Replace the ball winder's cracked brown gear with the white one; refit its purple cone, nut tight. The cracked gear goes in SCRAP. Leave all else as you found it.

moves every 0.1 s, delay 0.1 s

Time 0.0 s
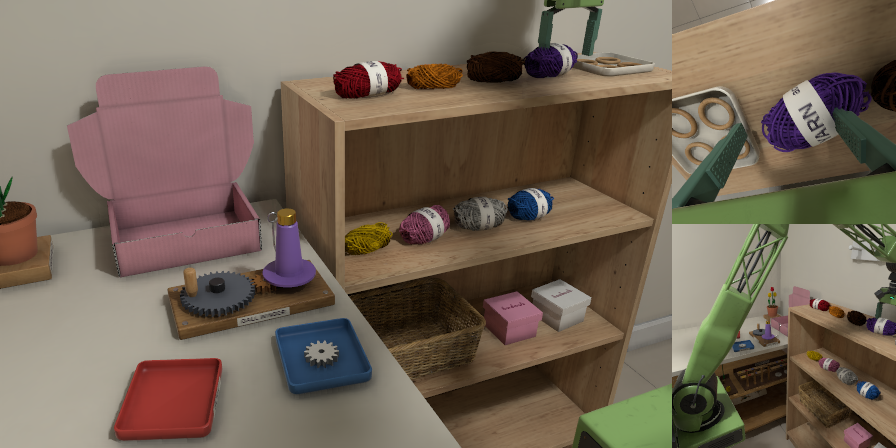C527 R618558565500600500407500462104e628449459

hold
R500497499
R500491498
R501483494
R501476489
R502474482500503500500
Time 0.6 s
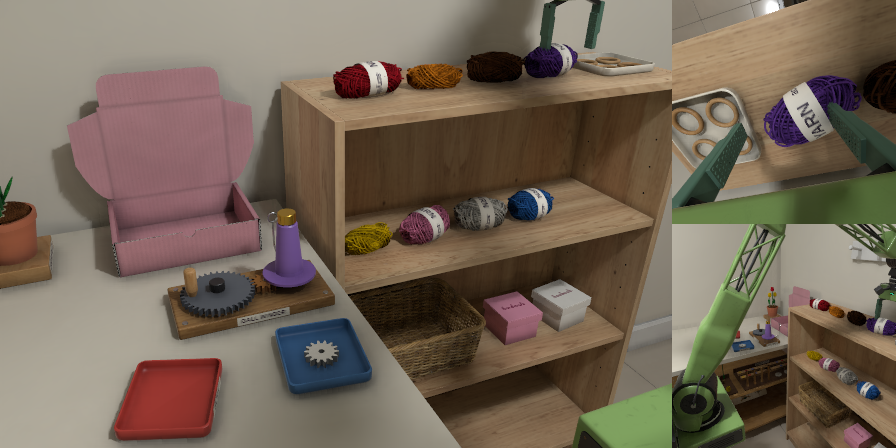C527 R618553563500600500407500462104e628448457

R502478476500507500500
R503484472500511500500
R504489469500514500500
R503493473500514500500
R502497481499512500500
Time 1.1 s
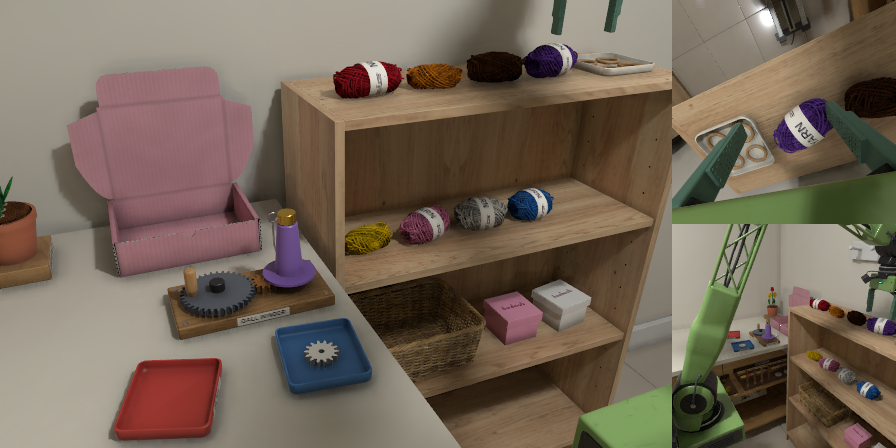C527 R619544549500600501402500479104e630441442

R501499489499508500500
hold
hold
hold
hold
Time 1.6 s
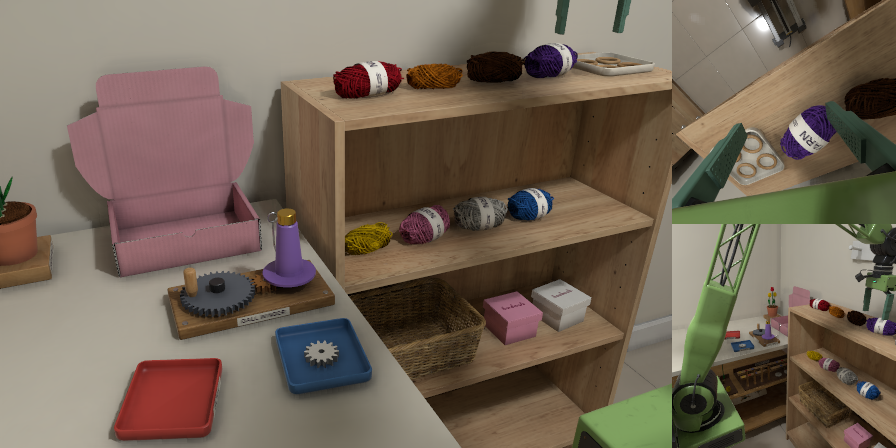C527 R619543545500600500401500489104e630439437

R500497500
R500491500e500491500
R500483500e500482500
R500480500e500478500
R500483500e500481501
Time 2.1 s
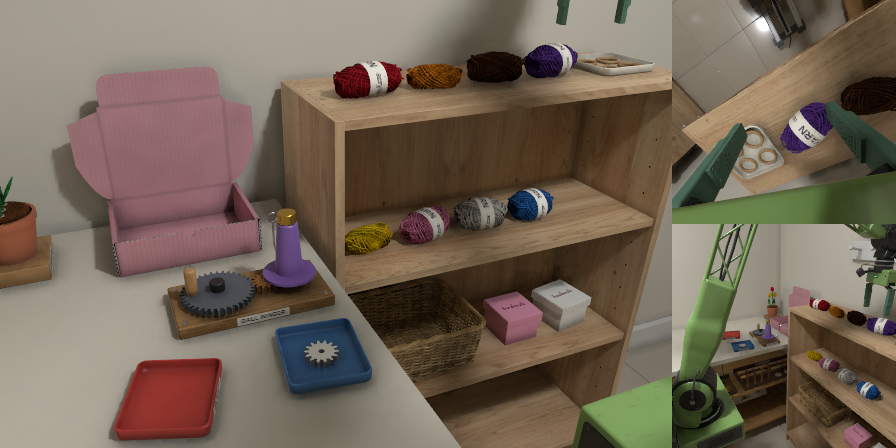C527 R619538545500600500401500489104e630435437

R500490500e500488500
hold
hold
hold
hold
hold
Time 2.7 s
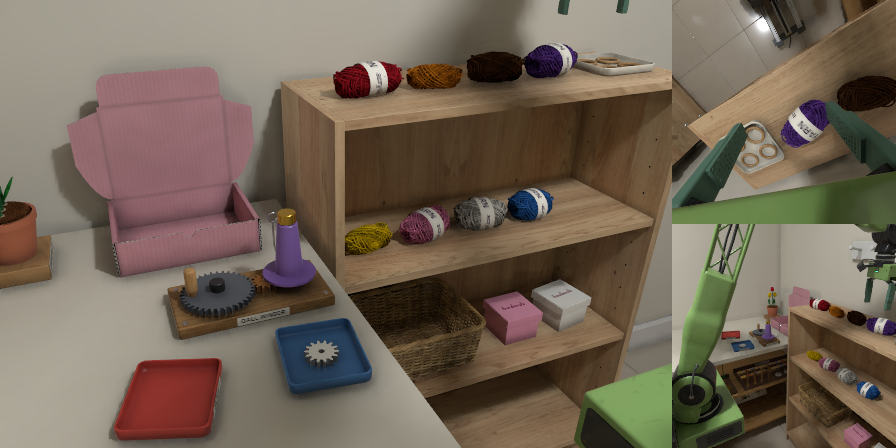C527 R619534545500600500401500489104e630430437

B500500503
B499500511
B497500522
B496500533
B494500544
B493500553
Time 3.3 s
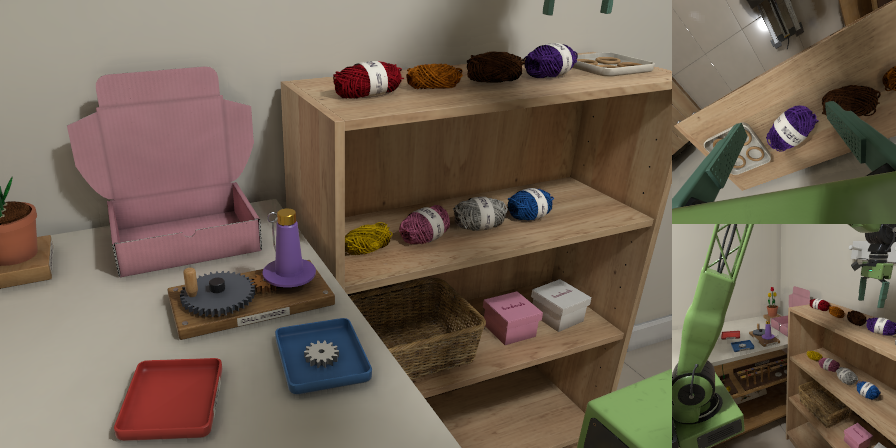C527 R609534542500600500401500483104e626430436

B492501561
B492502567
B491502573
B490502576
B490503578
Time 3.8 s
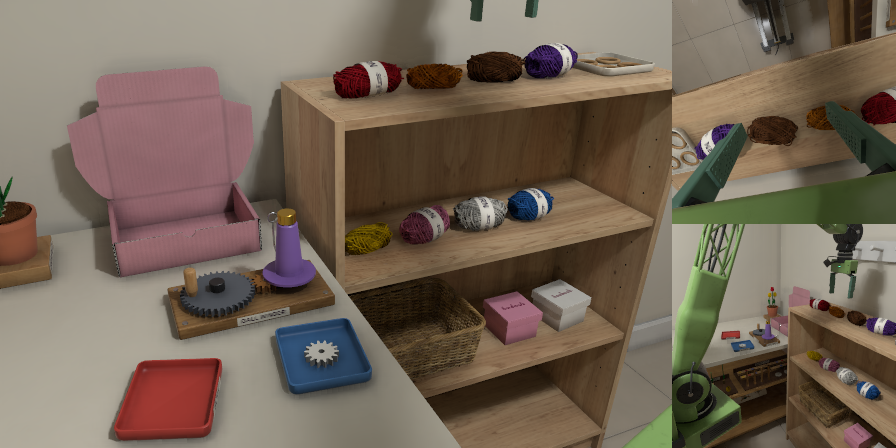C527 R570534526500600500408500460104e611430426

B491504579
B491504578
B491504575
B492505571
B494505565
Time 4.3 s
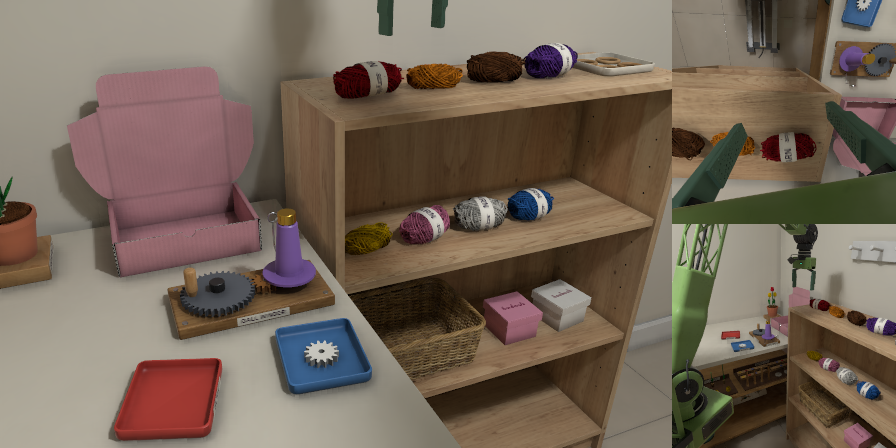C527 R527534492500600500424500435104e595430408

B495504558
B495503549
B496503540
B498503529
B499502518
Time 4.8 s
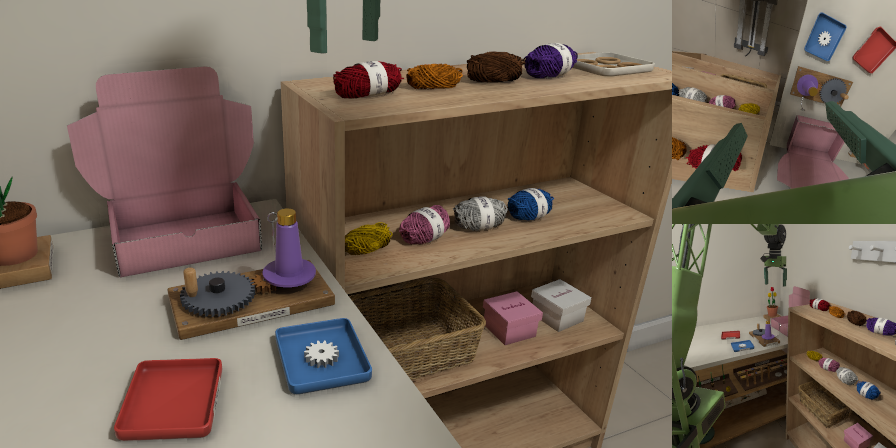C527 R503534461500600500439500421104e587430394

B499500507
hold
hold
hold
hold
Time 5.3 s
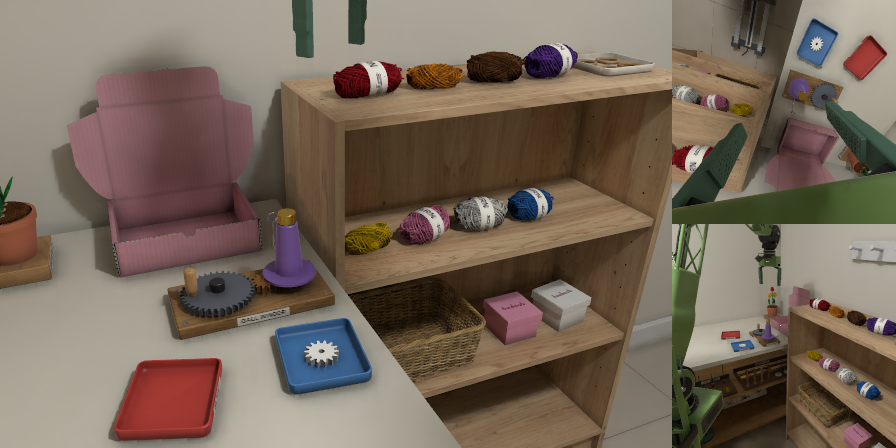C527 R499534456500600500441500419104e586430391

R499504500500503500460
R497508500500508500460
R496511500500515500460
R495513499500522500460
R494517499500529500469
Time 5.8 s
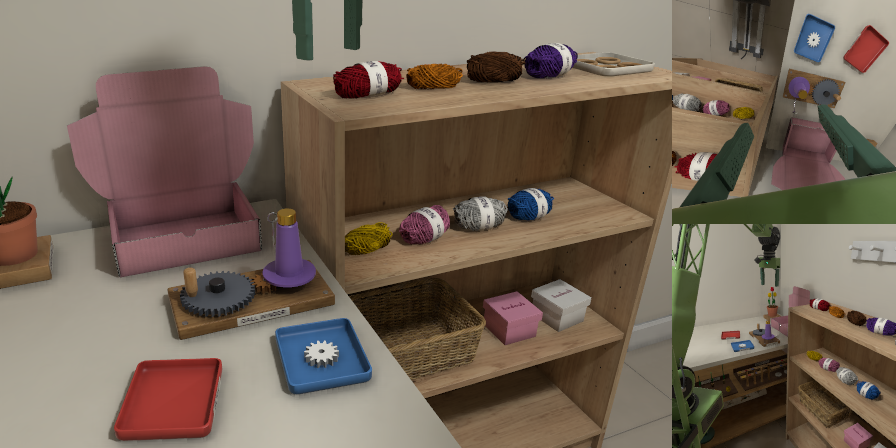C527 R498537456500600500432500427077e584431392

R493520499500535500500
R493522499500538500500
R492523499500539500500
R492525500500540500500
R492525500500540501500
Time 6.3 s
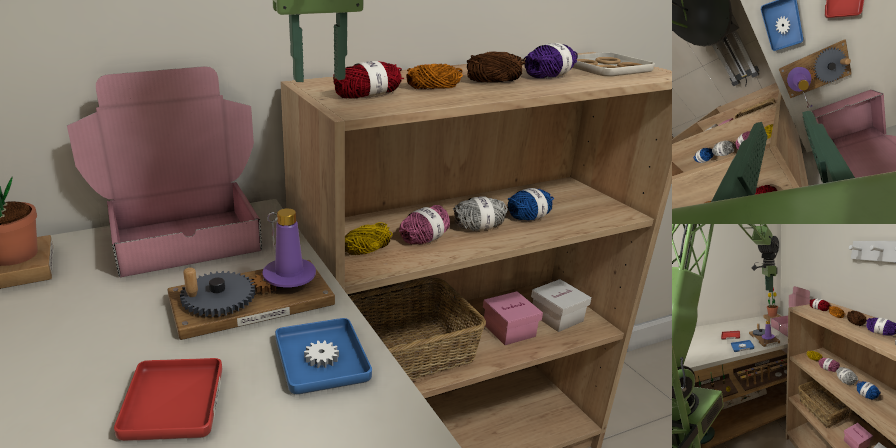C527 R494548455500600500401500483046e578433395

R492524499500539501500
R492524499500539500500
R492525499500540500500
R492524499500540500500
R492524499500539500500
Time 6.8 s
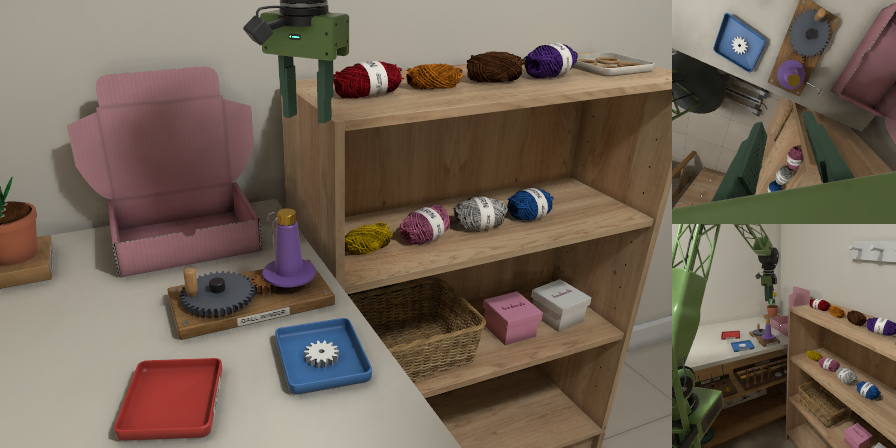C527 R490562455500600500416500555046e571437399

R492525499500539500500
R493524499500540500500
R492525499500540500500
R492526499500539500500
R493524499500538500500
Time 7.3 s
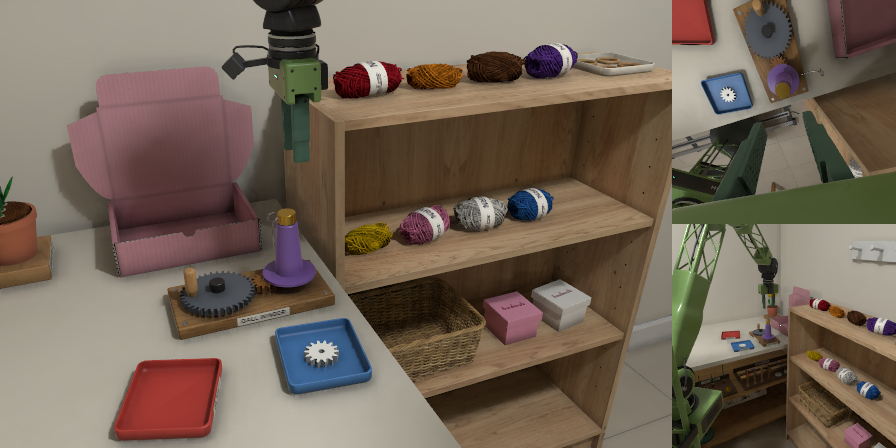C527 R486575455500600500476500597046e562442403

R493523500500534500500
R494522500501528500500
R496520499501520500500
R496518499500513501500
R498520500
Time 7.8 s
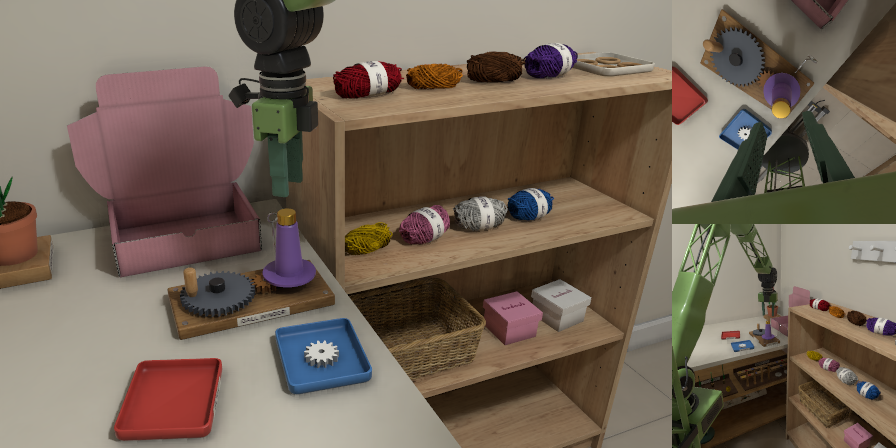C527 R482588455500600500533500595046e554447407

R499523500500502500500
R500522500
R500517500
R500510500
hold
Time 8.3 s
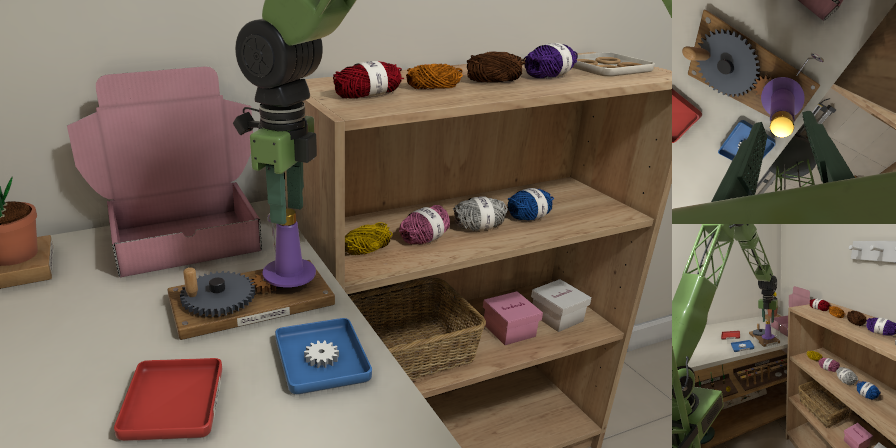C527 R482598455500600500538500592046e549452411

hold
hold
R500501499
R500502498500500500460
R500502498500500500460
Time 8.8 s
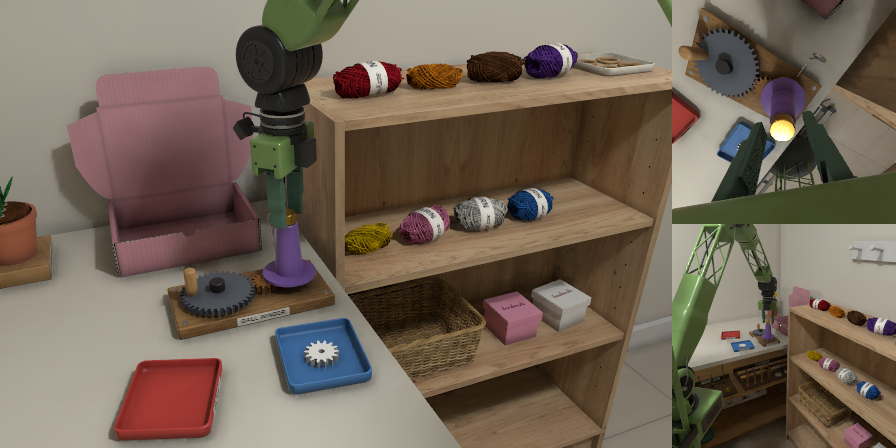C527 R482599454500600500538500592046e549452411

R500501500500500500460
R500500500500500500461
hold
hold
R500500500500497500500
